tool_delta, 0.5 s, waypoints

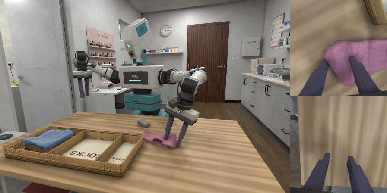R -411 194 1113, 0 100 0, -39 0 -92, 39. L 109 334 691, -24 96 18, -76 -30 57, 50. Base. Camera 1137, -1 19 98, 100 3 0

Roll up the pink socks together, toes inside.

R500500500 L501501506501500500480 B500500500
